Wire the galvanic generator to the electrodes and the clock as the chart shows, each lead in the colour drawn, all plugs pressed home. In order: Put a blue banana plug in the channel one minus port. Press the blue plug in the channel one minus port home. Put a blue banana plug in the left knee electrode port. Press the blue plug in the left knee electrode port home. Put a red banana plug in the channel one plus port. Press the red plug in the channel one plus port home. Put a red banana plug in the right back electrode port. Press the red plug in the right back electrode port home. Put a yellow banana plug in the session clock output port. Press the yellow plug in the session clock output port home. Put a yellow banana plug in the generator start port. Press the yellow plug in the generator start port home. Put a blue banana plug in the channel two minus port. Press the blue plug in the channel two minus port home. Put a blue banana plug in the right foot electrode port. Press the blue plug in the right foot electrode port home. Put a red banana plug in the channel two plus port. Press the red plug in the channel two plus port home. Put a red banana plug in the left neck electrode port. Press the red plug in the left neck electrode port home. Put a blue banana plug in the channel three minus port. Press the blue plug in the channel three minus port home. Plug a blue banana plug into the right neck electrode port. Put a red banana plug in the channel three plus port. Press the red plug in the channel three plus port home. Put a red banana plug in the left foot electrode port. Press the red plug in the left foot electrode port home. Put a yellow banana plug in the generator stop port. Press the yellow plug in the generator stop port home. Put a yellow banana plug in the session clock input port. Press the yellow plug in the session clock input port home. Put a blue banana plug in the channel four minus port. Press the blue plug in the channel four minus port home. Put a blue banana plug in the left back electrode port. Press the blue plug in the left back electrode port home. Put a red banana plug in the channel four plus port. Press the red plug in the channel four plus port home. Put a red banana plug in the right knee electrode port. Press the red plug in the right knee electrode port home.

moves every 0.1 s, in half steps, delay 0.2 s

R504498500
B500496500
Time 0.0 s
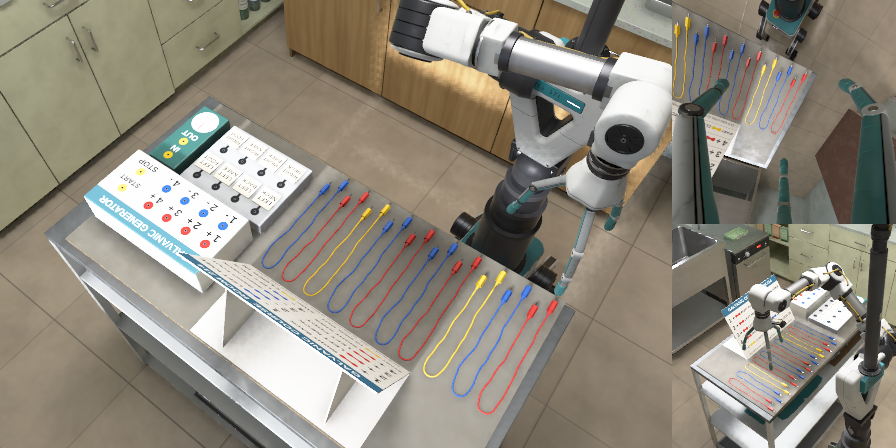C556 R595712382500600500573500432175t500404700i583548700m417548700e537655451

B499487500
B497474500
B496461500
B495449500
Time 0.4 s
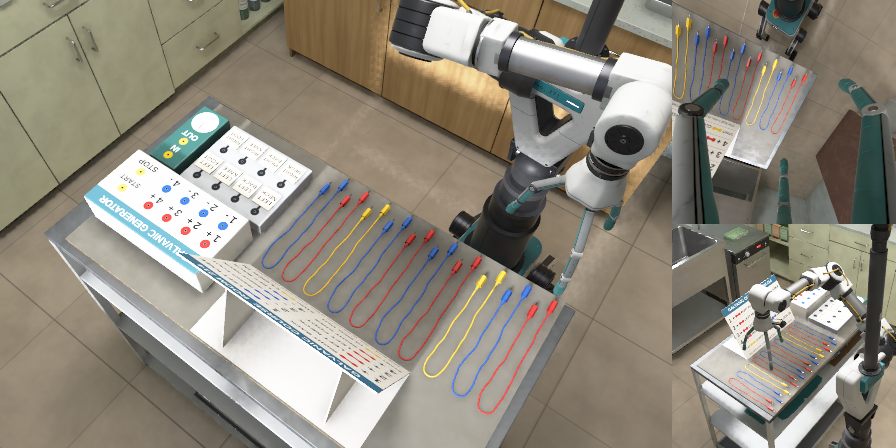C556 R593712384500600501573501432175t500404700i583548700m417548700e534655455

B495441500
R492498510 B494436500
B494435500
B494437500
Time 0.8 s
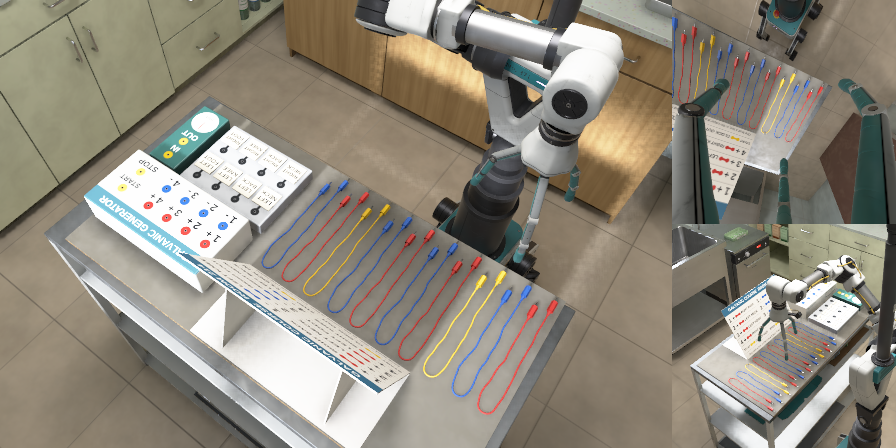C556 R575711404500600500573500432175t500404700i583548700m417548700e516655474

B494440500
B494446500
B495455500
R508498497 B497466500
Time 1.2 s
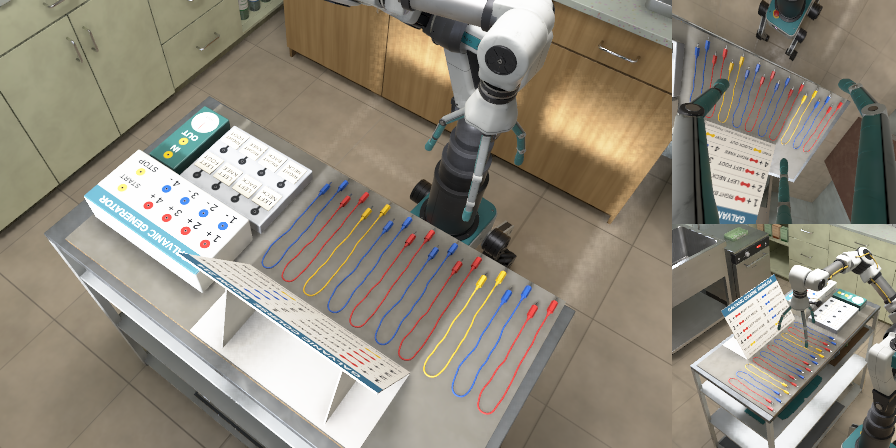C556 R560712421501600500573500432175t500404700i583548700m417548700e504655488

B498478500
hold
hold
hold
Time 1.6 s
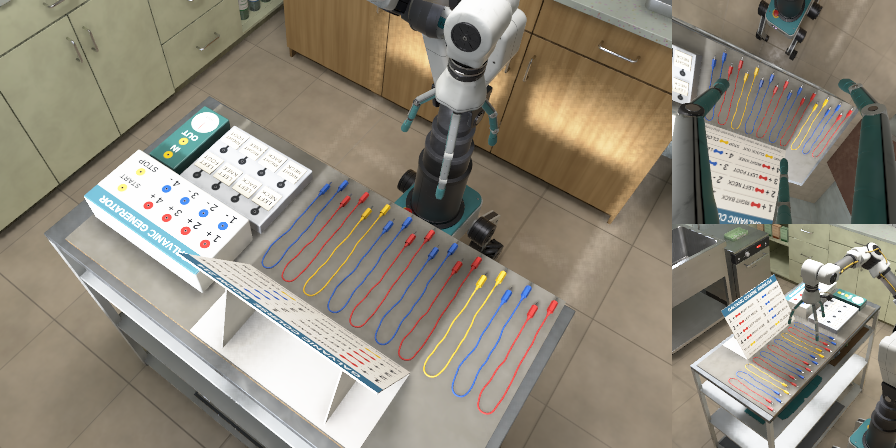C556 R551711431501600500573499432175t500404700i583548700m417548700e496655498

hold
hold
hold
hold
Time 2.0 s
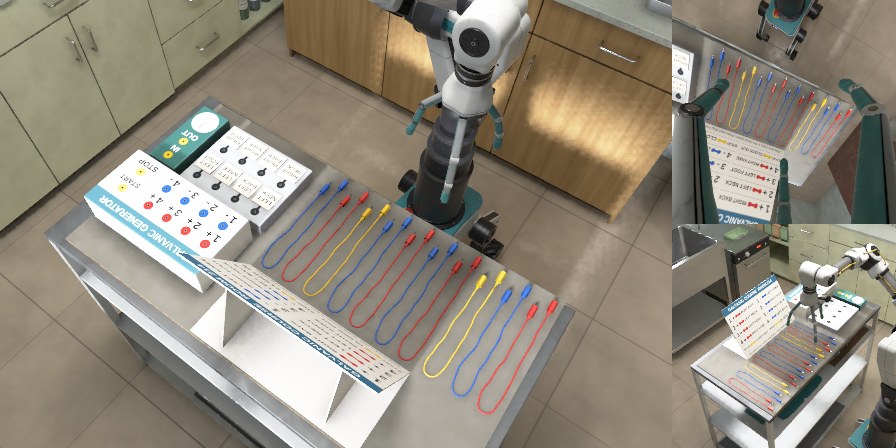C556 R554712429500600500573500432175t500404700i583548700m417548700e496655498

hold
hold
hold
R488510508501496498500t500503500i497499500m503499500
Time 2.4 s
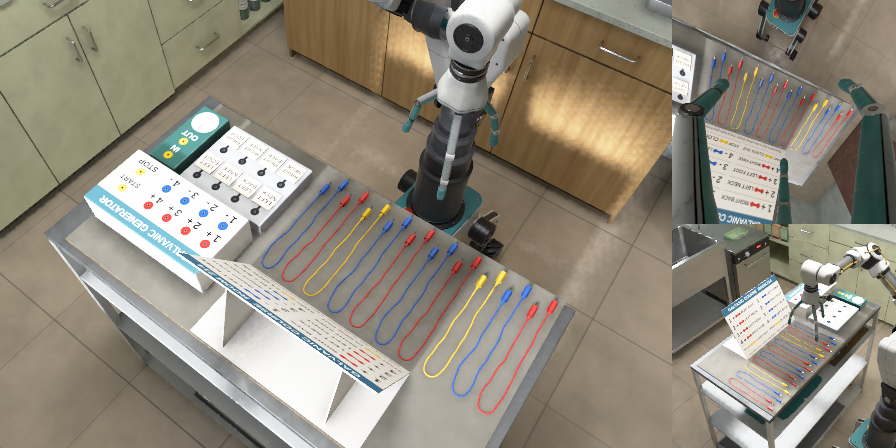C556 R552712430500600500573500432175t500404700i583548700m417548700e494655499

R469524518503492499500t500509500i492496500m508496500
R445540530503486497500t500512500i490494500m510494500
R431550537506482496500t500511500i491494500m509494500
R420558544507480494500t500511500i491494500m509494500e418548538
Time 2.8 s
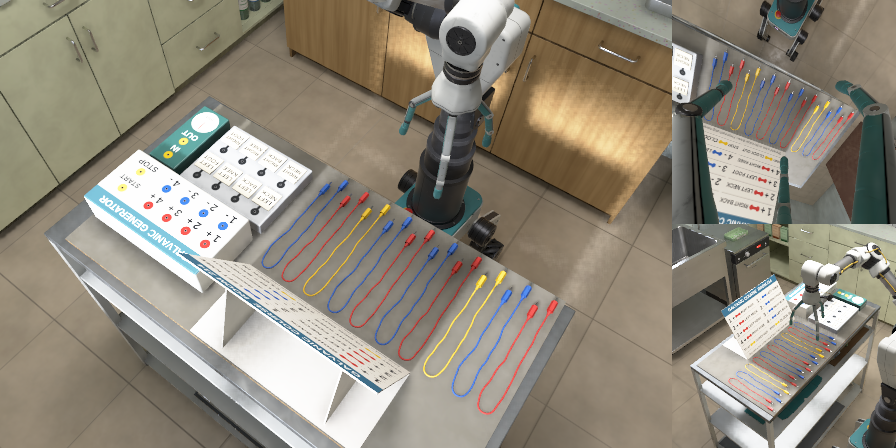C556 R549714432501600501575500434166t500411700i577545700m423545700e491657500

R414564548509478495500t500511500i491495500m509495500e417552547
R409566550509476495500t500511500i490495500m510495500
R409568550507476494500t500511500i490495500m510495500
R409568550507476492500t500511500i490494500m510494500
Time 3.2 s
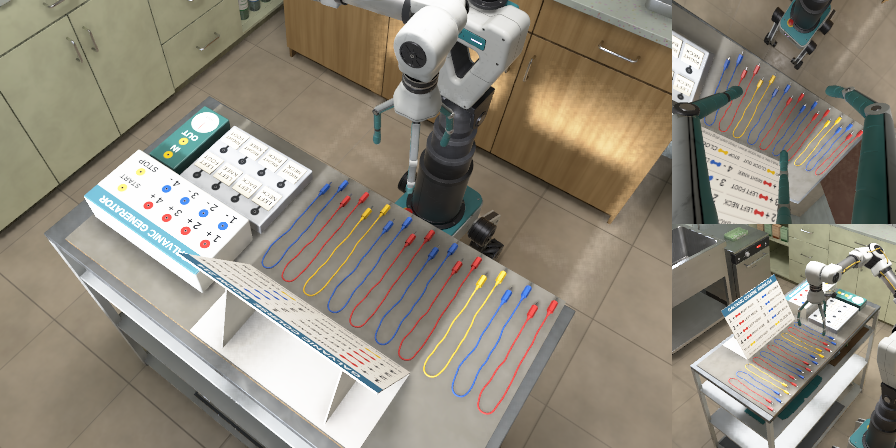C556 R535725440504600505583499444136t500426700i565537700m435537700e478664507

R409568550507476492500t500511500i491494500m509494500e430568558
R409568550507476492500t500511500i490494500m510494500e438564559
R410568548507476494500t500511500i490494500m510494500e445558562
R412570547507478494500t500511500i490494500m510494500
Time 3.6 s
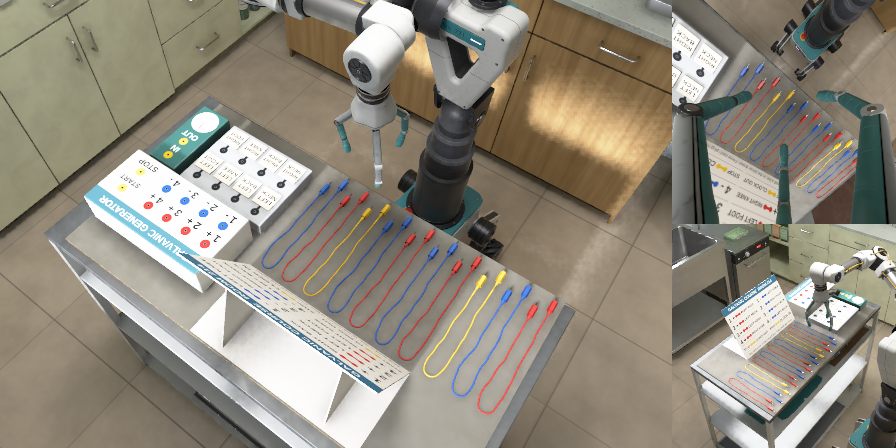C556 R518737449508599510590497457107t500441700i552530700m448530700e464676516

R418576545505478493500t500512500i490494500m510494500
R426588540506478491500t500512500i490494500m510494500
R439598534506476491500t500512500i489494500m511494500
R455608525506476491500t500512500i489494500m511494500e476572527
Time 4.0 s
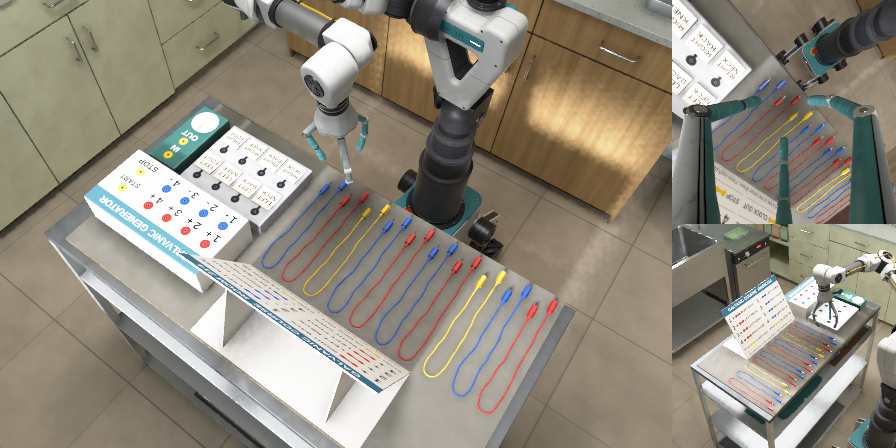C556 R503750457511598514595493470077t500456700i539523700m461523700e455687527

R470610516505478493500t500513500i489494500m511494500e485564516
R486602507504482495500t500513500i489494500m511494500
R497586503501488496500t500512500i489494500m511494500
R500556500501492498500t500506500i495497500m505497500
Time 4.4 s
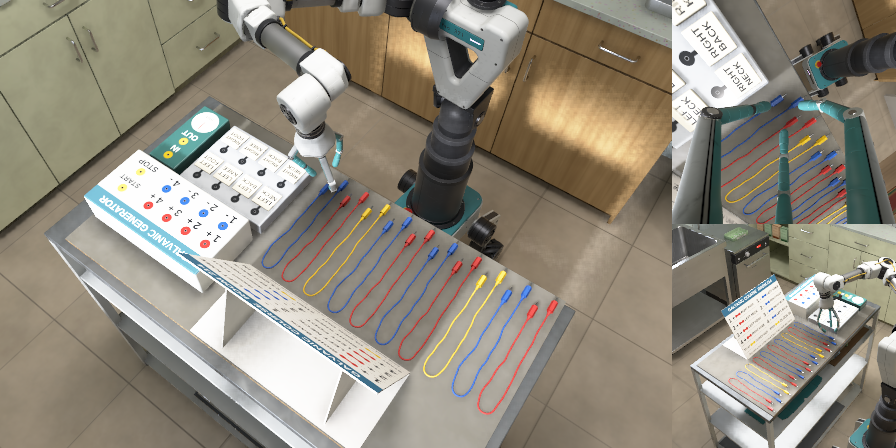C556 R495769462515597519598489483045t500473700i526515700m474515700e450699533

Rt500504500i495497500m505497500
Rt500505498i494497498m506497498
Rt500512496i485492495m515491495
Rt500499500i499500500m501499500
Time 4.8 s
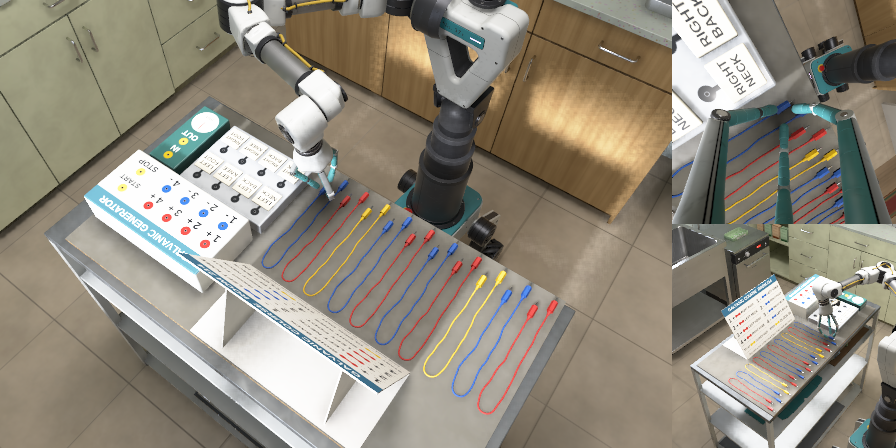C556 R494778462515597521598487488023t500483699i516509699m484509699e449706532

Ri504502502m496502502
hold
R504496500
hold
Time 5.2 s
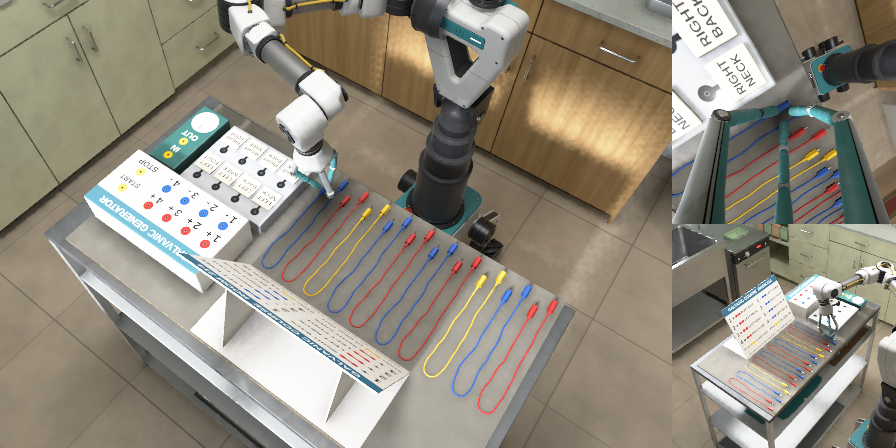C556 R494778462515597521598487487020t500483699i514508699m486508699e449706532

R504496500
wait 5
R496508505
R493518508
R493526508
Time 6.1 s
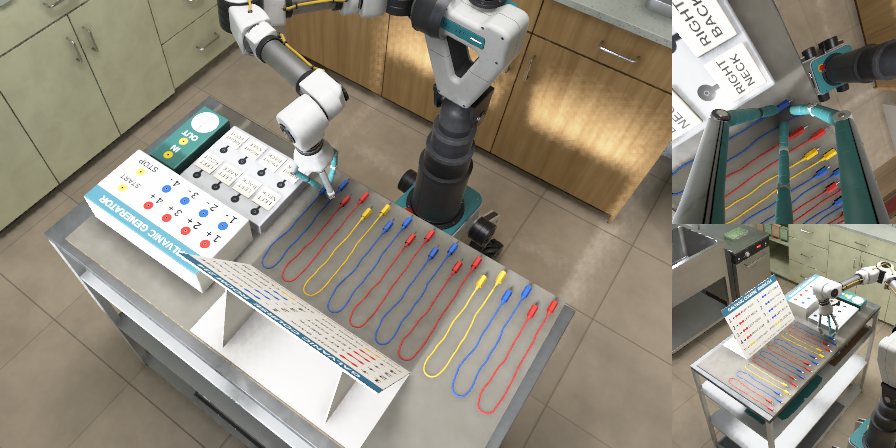C556 R494778462515597521598487487022t500483699i515509700m485509700e449706532

R499524504
hold
R504506501
hold
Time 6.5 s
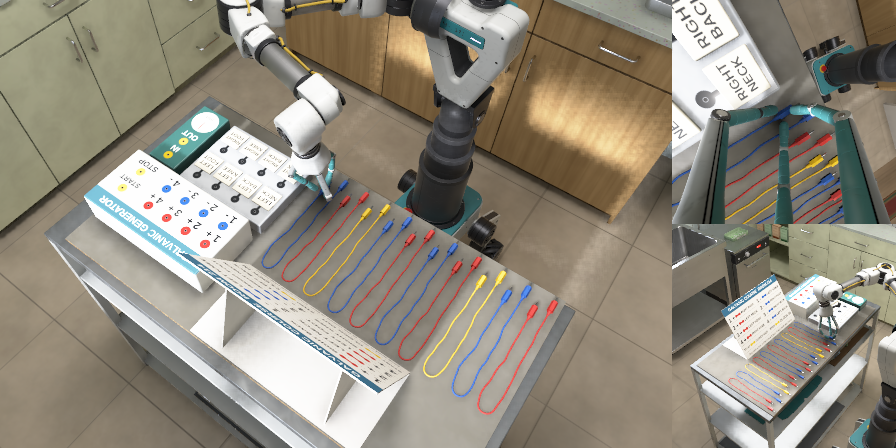C556 R493782463515597521598487487022t500483699i515509699m485509700e449708534

hold
R504496501
R504490501
R505490504
R505494504
R505504504
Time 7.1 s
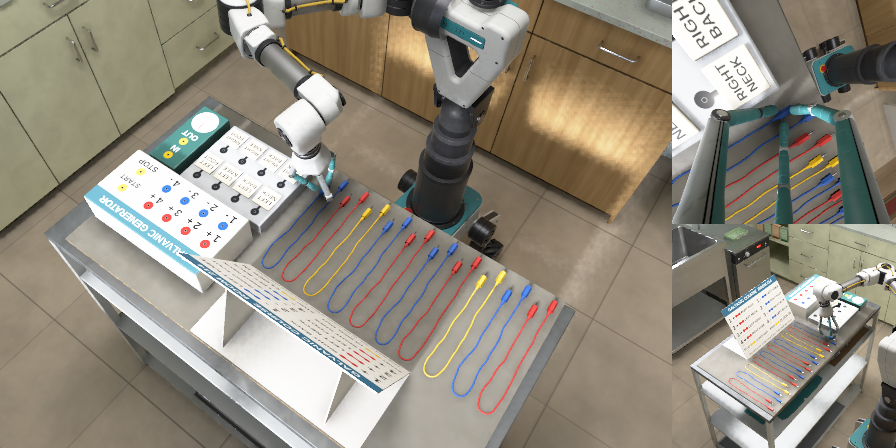C556 R493782463515597521598487487022t500483699i515509699m485509700e449708534

R506510502
R507510505
R510506508
hold
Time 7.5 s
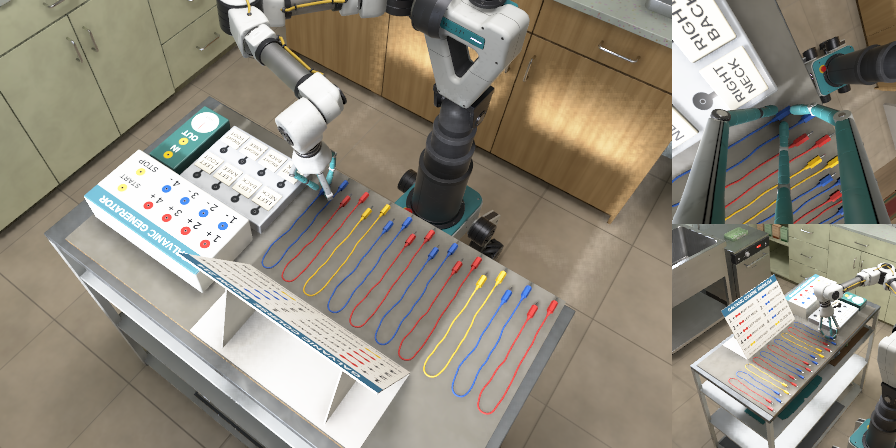C556 R494782464515597521598487487022t500483699i515509700m485509700e449709534

hold
hold
Rt500502500m503499500
Rt500504500m504497500
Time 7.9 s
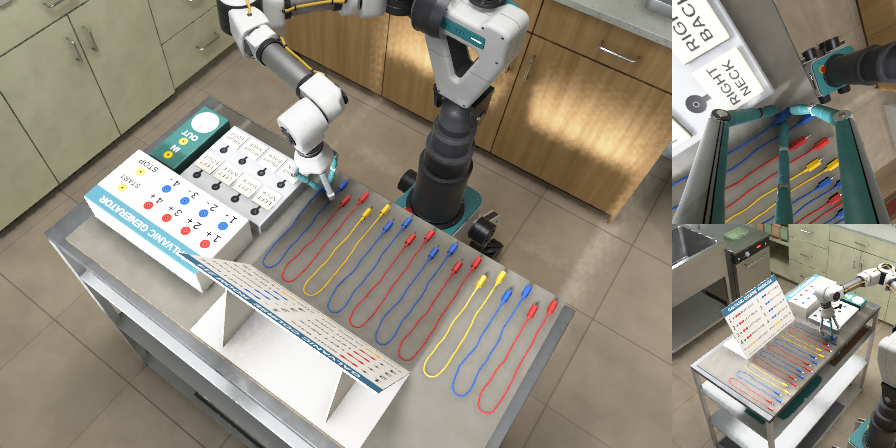C556 R494783465515597521598487487022t500483699i515509699m485509700e449709534

Rt500504500m505497500
Rt500504500m504497500
Rt500505500m501500500
R504500501500498500500t500502499i497499499m504498498
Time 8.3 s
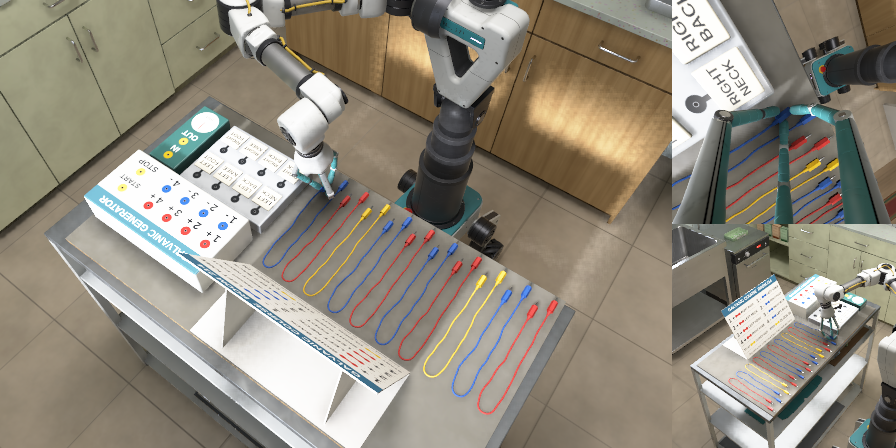C556 R494783465515597521598487487017t500486699i515509699m489506700e449709534

Ri497498499m505497498
hold
Rm504498499
Ri497499500
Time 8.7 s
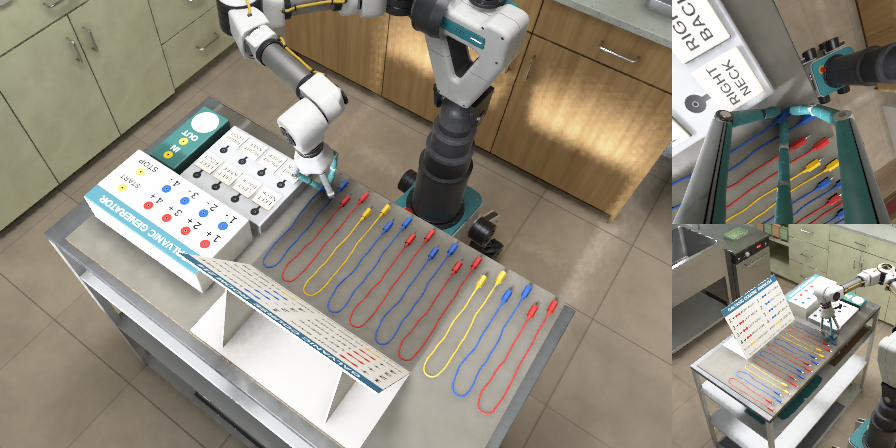C556 R494783465515597521598487488016t500487699i515508699m489506700e449709534

hold
hold
hold
R502482501t500508497i491495497m511494495
R502462501497500501500t500515495i482490494m519489492e498476510
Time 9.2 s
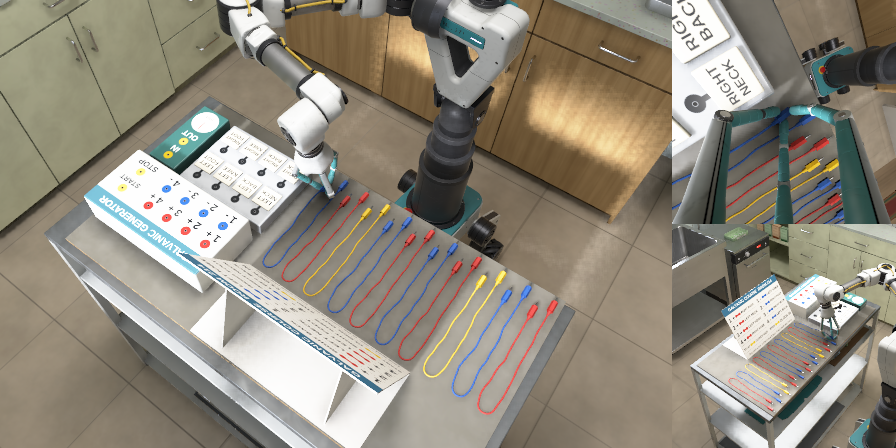C556 R494783465515597521598487488016t500486699i514508699m489506700e449709534

R502436501490498504500t500515495i482490493m520489491
R505418504481494505500t500515495i482490493m520487491
R506398507473492509500i481489492
R504382506468490511500
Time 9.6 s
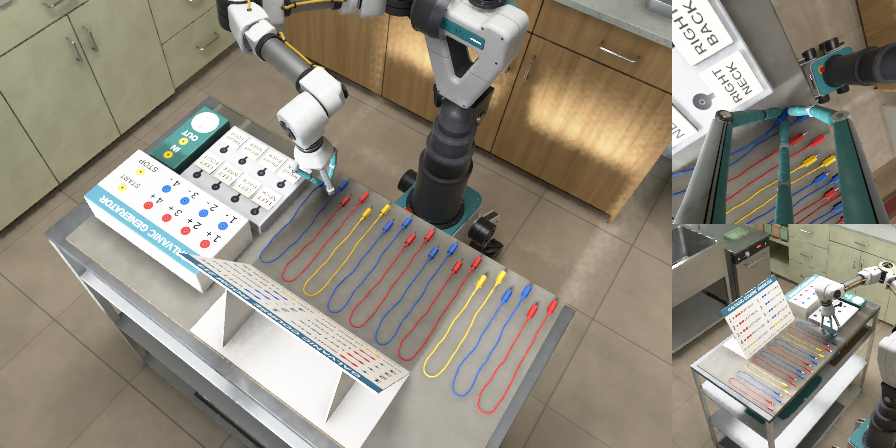C556 R494778465515597519599488489011t500489698i512507699m492506699e449706536

R496374500464488514500e499446558
R484374491464488514500
R464388477466488515500
R443408460466488515500
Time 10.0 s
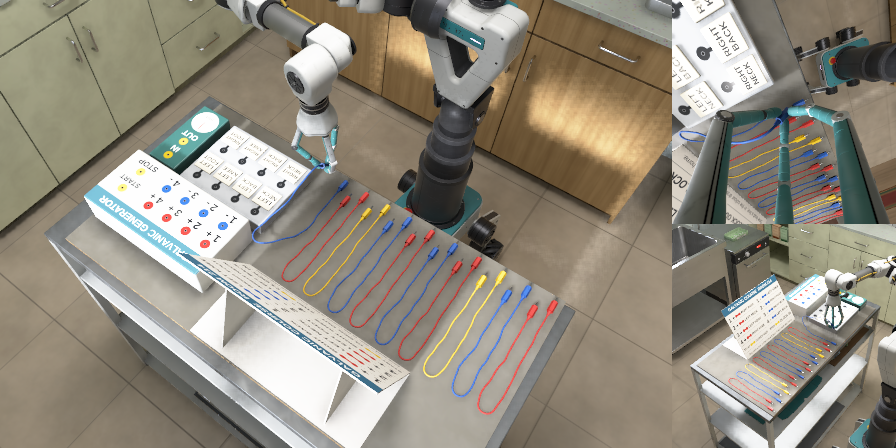C556 R494759465508600502600492496010t500489698i512507699m492506699e448697544

R423436446465488516500
R410458439465488518500e493516540
R406476434465488518500m519486491e492528538
R402486433465490518500t500517494i478488490m522484489e492532538
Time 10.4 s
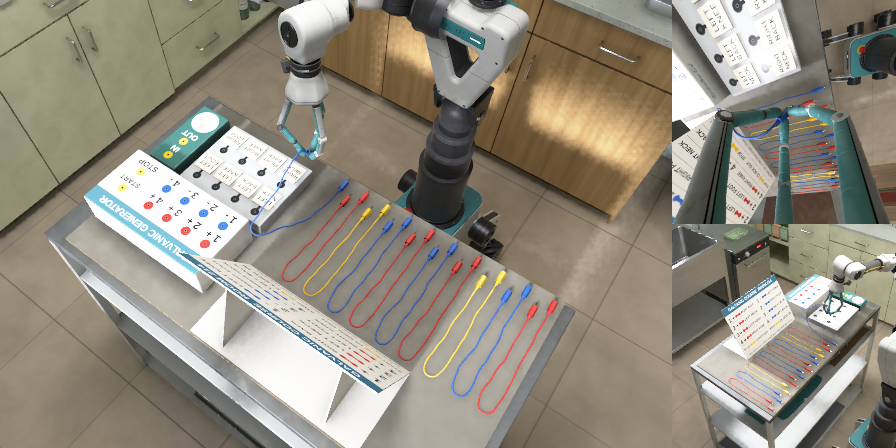C556 R482741456498598478600503505010t500489698i512507699m492506699e447694553

R401492430464490520500t500519492i475486488m525482487e492540531
R400494432464490520500t500521491i473485486m528481485e493538534
R402498433465490523500
R402504433465490523500i473484486
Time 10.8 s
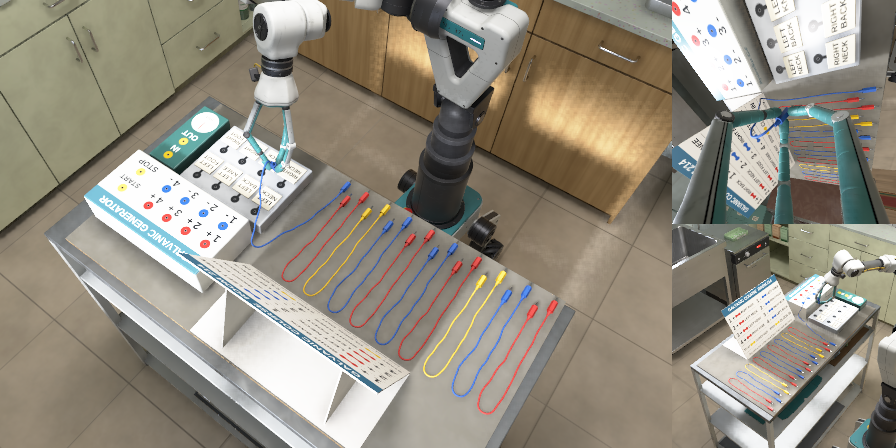C556 R466739444491592461599513510010t500489698i512507699m492505699e446697557

R411528437468492522500t500520492
R422550443472494517500
R446568461480496512500
R472570478
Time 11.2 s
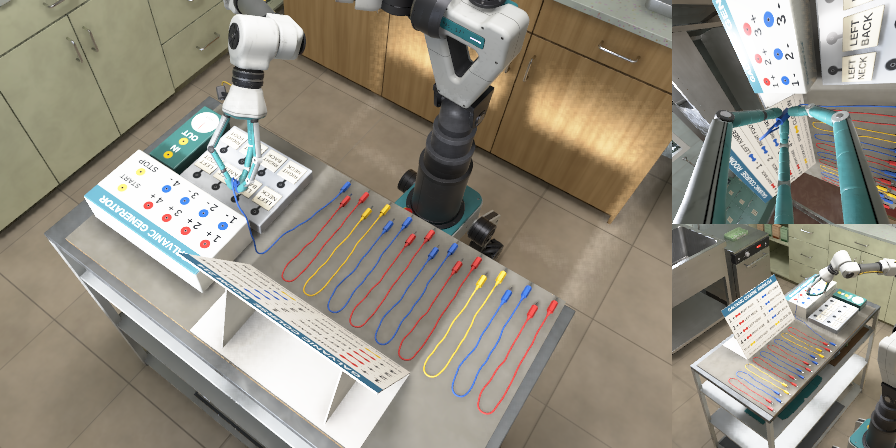C556 R448739431484580443595528512009t500490697i511507699m492505699e445704560

R491550490
R500524496t500513496i481489491m519485491
hold
hold
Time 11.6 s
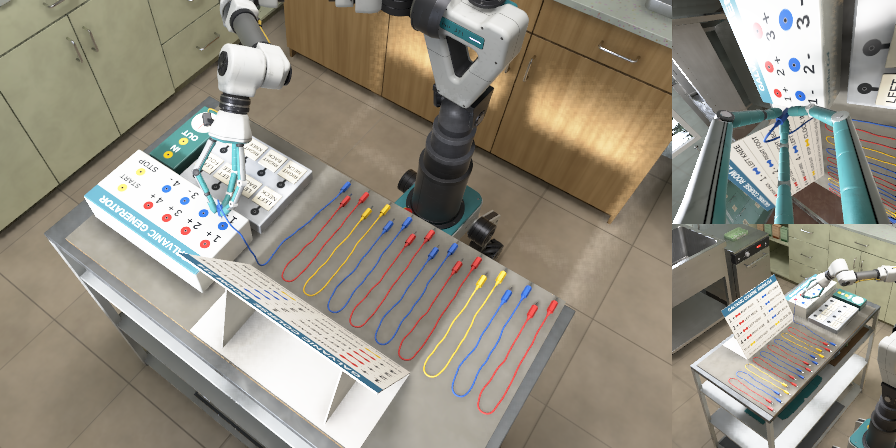C556 R440750425481575436594533511009t500490697i511507699m492505699e445713561

hold
hold
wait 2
R503512503
R501524503
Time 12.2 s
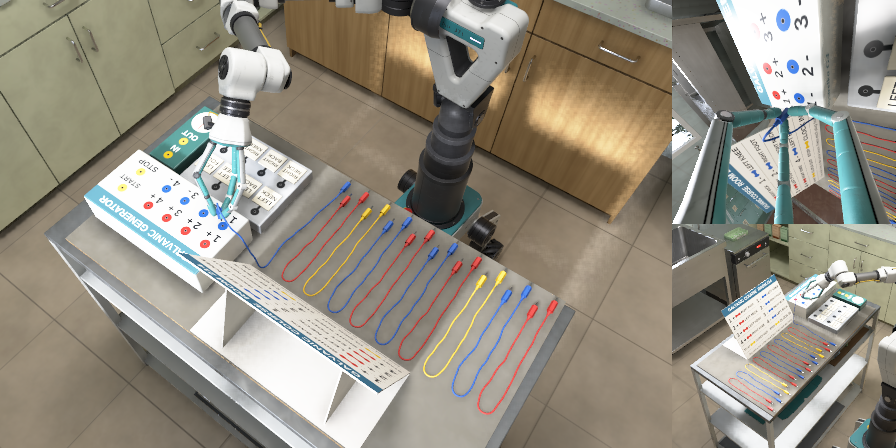C556 R440751425481574436594533511010t500489698i511507698m491505699e445713561

R501528503
R502520501
R504512501
R504508501
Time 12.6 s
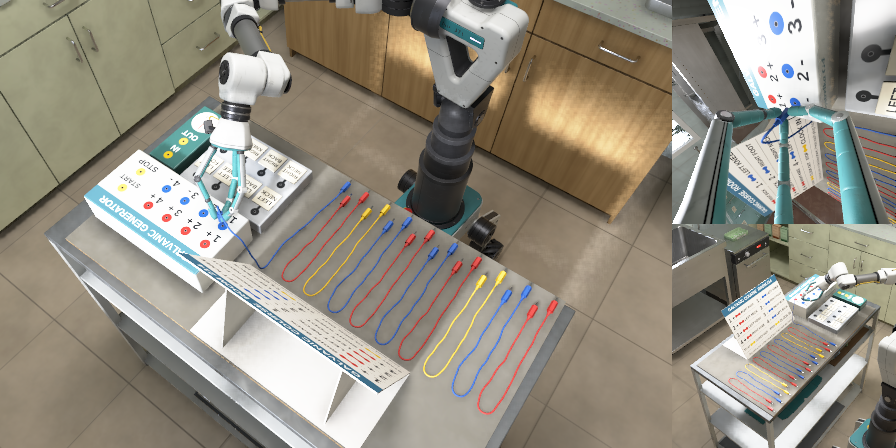C556 R440755426481574436594533511010t500489698i511507698m491505699e445715562

R502510501
R502514501
R504512500
Rt500515495i481488491m521485490
